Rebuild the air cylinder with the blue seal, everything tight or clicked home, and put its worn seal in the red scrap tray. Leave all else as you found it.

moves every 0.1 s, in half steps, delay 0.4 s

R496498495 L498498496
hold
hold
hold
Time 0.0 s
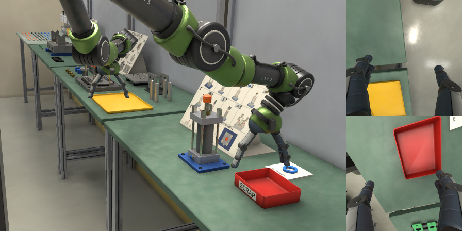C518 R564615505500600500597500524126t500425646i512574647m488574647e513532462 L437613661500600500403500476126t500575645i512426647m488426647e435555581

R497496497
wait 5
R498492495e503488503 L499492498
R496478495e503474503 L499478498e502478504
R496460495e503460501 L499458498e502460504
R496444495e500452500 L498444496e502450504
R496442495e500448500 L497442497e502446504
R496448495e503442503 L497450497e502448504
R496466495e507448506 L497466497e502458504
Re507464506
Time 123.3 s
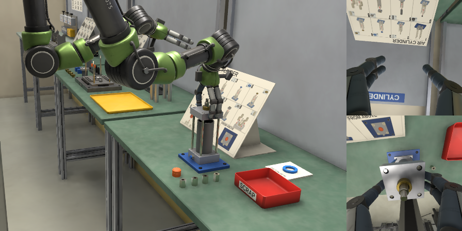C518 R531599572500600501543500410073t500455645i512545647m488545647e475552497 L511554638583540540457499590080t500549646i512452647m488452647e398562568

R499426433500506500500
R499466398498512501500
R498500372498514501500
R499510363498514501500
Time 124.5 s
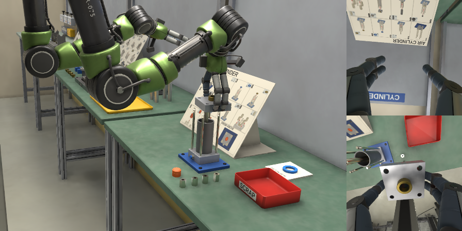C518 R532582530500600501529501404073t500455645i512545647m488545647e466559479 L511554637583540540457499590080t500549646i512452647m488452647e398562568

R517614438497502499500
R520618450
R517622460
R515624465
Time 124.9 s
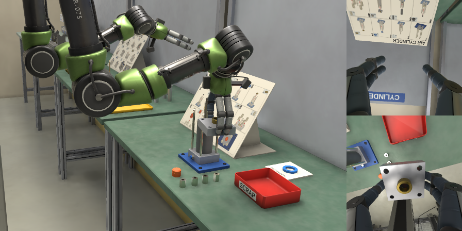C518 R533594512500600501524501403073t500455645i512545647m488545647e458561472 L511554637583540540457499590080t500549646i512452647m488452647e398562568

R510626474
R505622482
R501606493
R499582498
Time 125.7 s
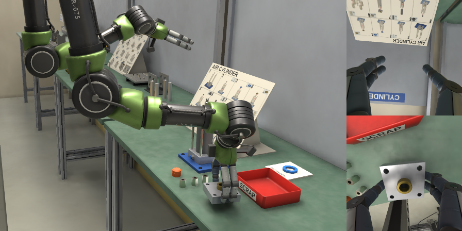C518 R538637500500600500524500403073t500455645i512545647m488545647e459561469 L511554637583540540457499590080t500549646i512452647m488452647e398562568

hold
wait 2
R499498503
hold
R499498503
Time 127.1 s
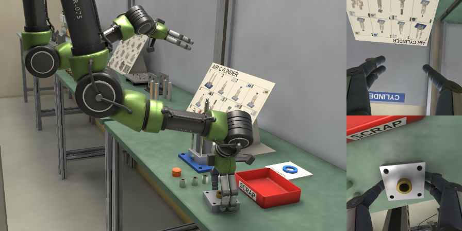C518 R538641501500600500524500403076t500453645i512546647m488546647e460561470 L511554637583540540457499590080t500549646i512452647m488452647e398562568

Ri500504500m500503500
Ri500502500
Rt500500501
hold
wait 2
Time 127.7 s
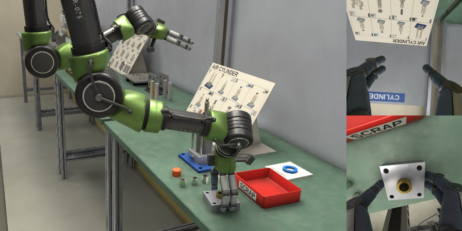C518 R538641501500600500524500403086t500448645i512551647m488551647e460561470 L511554637583540540457499590080t500549646i512452647m488452647e398562568

R498486501
R498462501
R498432501
R495402504
R490384511
R484376524500498500500
R479374537
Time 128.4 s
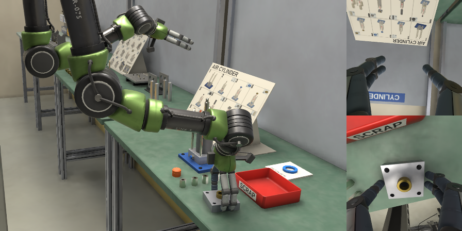C518 R538639501500600500523500403086t500448646i512551647m488551647e460561470 L511554637583540540457499590080t500549646i512452647m488452647e398562568

R476376545
R472378551501496502500
R474380555
R475386563501494502500
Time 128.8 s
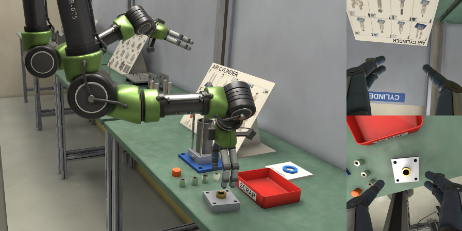C518 R537621503501600500524500403086t500448646i512551647m488551647e456561469 L511554637583540540457499590080t500549646i512452647m488452647e398562568

R477398578501494502500
R483414595500492500500
R487436610500490500500
R493458623500490500500
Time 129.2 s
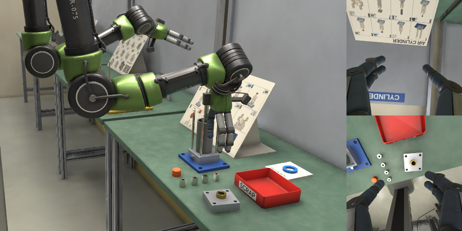C518 R533600511501600500526500403086t500448646i512551647m488551647e456561471 L511554637583540540457499590080t500549646i512452647m488452647e398562568

R498476630501488502500
R499488633501488502500
R501496633503488501500
R500500631502488499500
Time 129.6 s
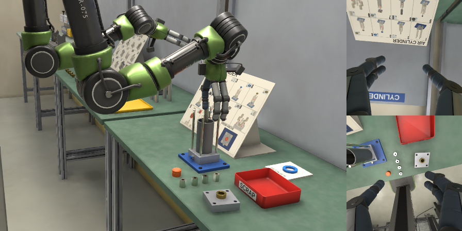C518 R530584527501600500530500405086t500448646i512551647m488551647e462560476 L511554637583540540457499590080t500549646i512452647m488452647e398562568

R501504626502488499500
R502516608502490499500
R501538578502492499500
R500560546
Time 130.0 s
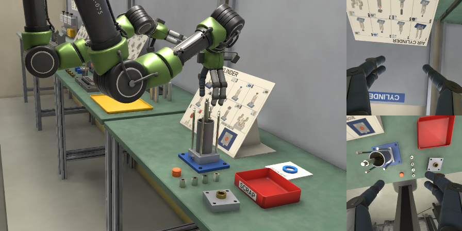C518 R531581550500600499537500407086t500448646i512551647m488551647e471556487 L511554638583540540457499590080t500549646i512452647m488452647e398562568

R500574520
R500580504
R499582498
R498580496
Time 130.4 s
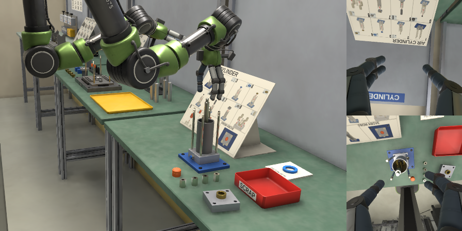C518 R531584570500600499542500409086t500448646i512551647m488551647e477551498 L511554638583540540457499590080t500549646i512452647m488452647e398562568

R498576496
R499560498
R499536498
hold
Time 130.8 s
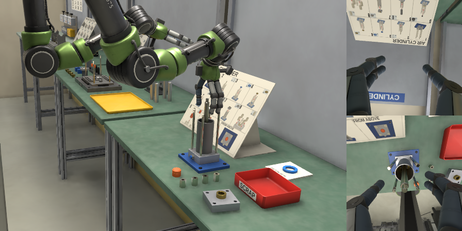C518 R531597573500600500543500410086t500448646i512551647m488551647e476551498 L511554638583540540457499590080t500549646i512452647m488452647e398562568

hold
hold
hold
hold
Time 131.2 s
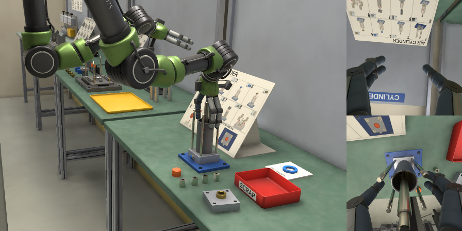C518 R531609573500600500543500410086t500448646i512551647m488551647e476551497 L511554638583540540457499590080t500549646i512452647m488452647e398562568

hold
R497498499t500507500i500492500m500492500
Rt500511500i500488500m500488500
Rt500511500i500488500m500488500
Rt500511500i500488500m500488500
R497500497t500512500i500489500m500489500
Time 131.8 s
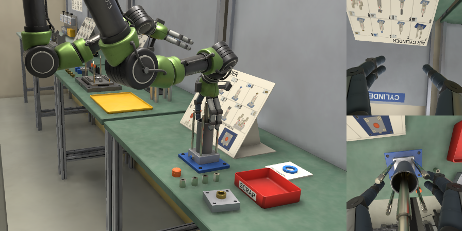C518 R531609572500600500543500410086t500448646i512551647m488551647e476551497 L511554638583540540457499590080t500549646i512452647m488452647e398562568

Rt500504499i500497500m500497500
Rt500502500i500498500m500498500
R497498499t500506498i500496499m500496499
Rt500513497i500490498m500490498
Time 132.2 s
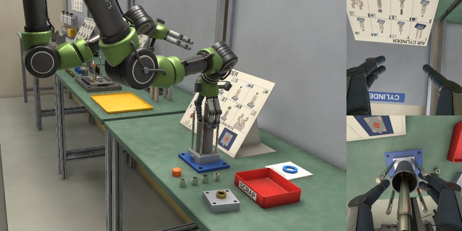C518 R531609573500600500543500410058t500462646i512537647m488536647e476551497 L511554638583540540457499590080t500549646i512452647m488452647e398562568

Rt500518495i500486497m500487497
Rt500516496
Rt500516497i500486498m500486498
hold
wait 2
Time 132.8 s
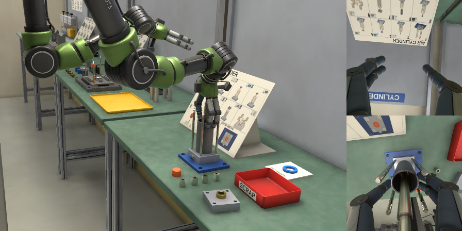C518 R531609573500600500543500410050t500467645i512534646m488533646e475552497 L511554638583540540457499590080t500549646i512452647m488452647e398562568

hold
R498498496
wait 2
R498478496
R499458498
R499440498
R497434499
R497428497
R498418496
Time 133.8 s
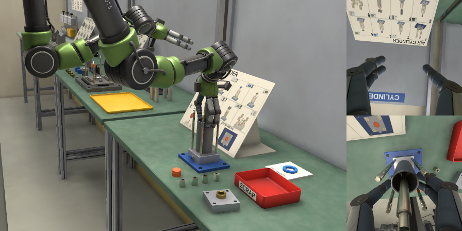C518 R531608572500600500543500410050t500467645i512534647m488533647e475552497 L511554638583540540457499590080t500549646i512452647m488452647e398562568

R498400496500506500500
R501382497500514500500
R499372498500522500500
R499368498498526501500
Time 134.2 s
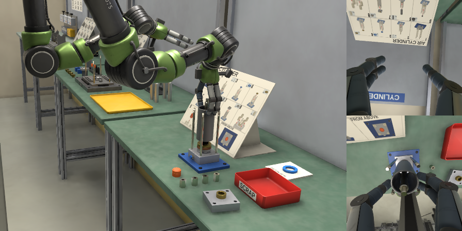C518 R531596572500600500543500410049t500467645i512534647m488533647e475551497 L511554638583540540457499590080t500549646i512452647m488452647e398562568

R499370494498528501500
R504376485500528500500
R520412452500526500500
R538454418500522500500
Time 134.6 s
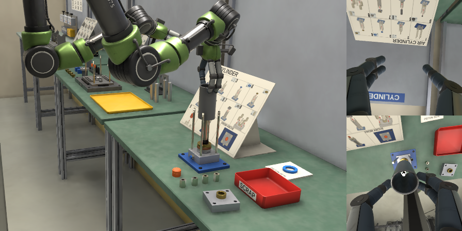C518 R531576572501600501535500406049t500467645i512534647m488533647e477550499 L511554638583540540457499590080t500549646i512452647m488452647e398562568

R550490391499520503500
R554508380501518502500
R554518378500514500500
R548530381500510500500
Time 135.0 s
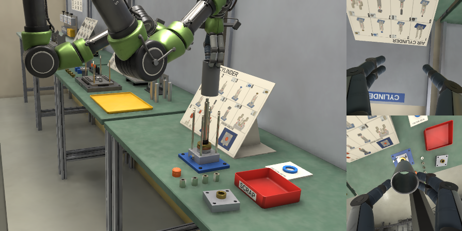C518 R533557568501600500519500402049t500467645i512534647m488533647e481547502 L511554638583540540457499590080t500549646i512452647m488452647e398562568

R543540385497506499500
R538550387498504501500
R534556389
R534560389
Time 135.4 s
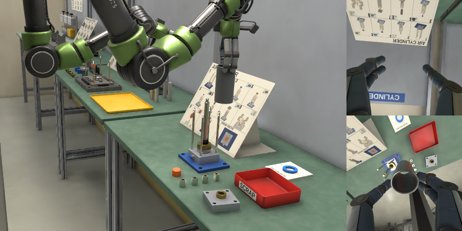C518 R543559548500600501509501400049t500467645i512534647m488533647e482550493 L511554637583540540457499590080t500549646i512452647m488452647e398562568

R534560389
R535560391
R533560392499500498500
R533560392
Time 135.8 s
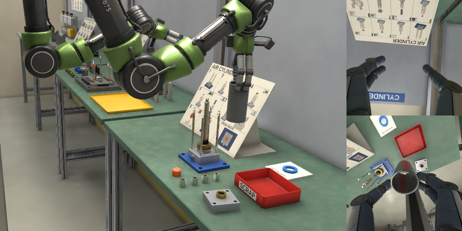C518 R550568528499600500507501400049t500467645i512534647m488533647e481553483 L511554638583540540457499590080t500549646i512452647m488452647e398562568

R532560390
R532560390
R533560392
R532562394
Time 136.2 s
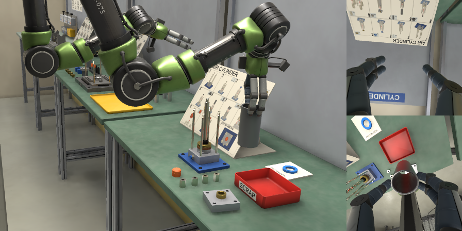C518 R556579509500600501507501400049t500467645i512534647m488533647e479555475 L511554637583540540457499590080t500549646i512452647m488452647e398562568

R531572401
R526584414
R516600441
R507608466
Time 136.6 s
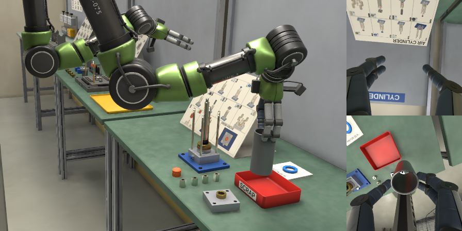C518 R562590490500600501507501400049t500467645i512534647m488533647e479555469 L511554637583540540457499590080t500549646i512452647m488452647e398562568

R500600489
R498580496
R498548501
hold
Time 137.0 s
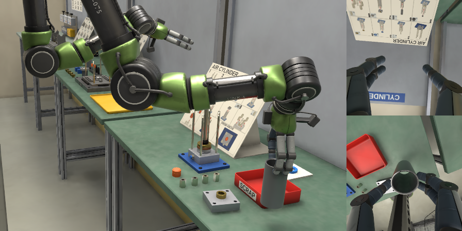C518 R567606476499600501507501400049t500467645i512534647m488533647e482554464 L511554637583540540457499590080t500549646i512452647m488452647e398562568

Rt500515497i500486497m500486497
R496498500
hold
Rt500512498i500489498m500490498 L499504498
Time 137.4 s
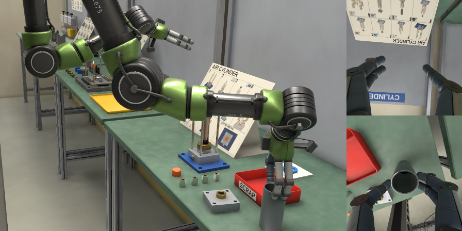C518 R567620475500600500507500400049t500467645i512534647m488533647e482554464 L511554637583540540457499590080t500549646i512452647m488452647e398562568

Rt500504499i500496499m500497499 L507526490497494508500t500495500i500504500m500504500
R498498501t500499500i500501500m500501500 L514552481493488514500t500500499i500500499m500500499
Rt500498500i500502500m500502500 L514574457494482520500t500492500i500506500m500506500
R498492501t500497500i500503500m500503500 L505584437496482521500t500502500i500499500m500499500
